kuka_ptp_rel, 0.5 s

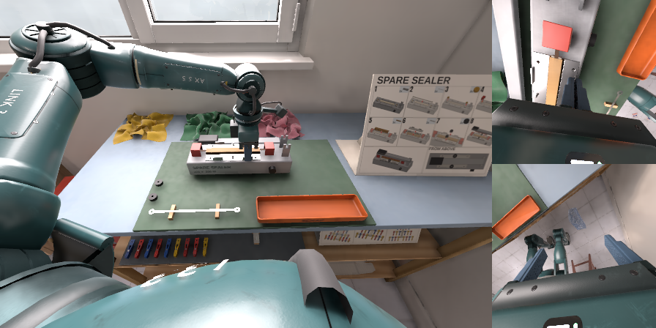R joints 143 70 -107 109 -61 115 -137, 337 -341 305, 0 1 -100, 0 -100 -1, 110. L joints 107 34 -110 98 -78 78 -10, 473 138 88, 1 0 -100, -94 -33 -1, 3. Torso joints 246. Base. Head 18 45. Camera 107 25 436, 67 22 -71, 31 -95 0

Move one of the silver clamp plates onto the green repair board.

L: PTP_REL {A1 1.64, A2 0.19, A3 0.29, A4 0.08, A5 1.44, A6 1.12, A7 -0.33}
L: GRIP(0.0)
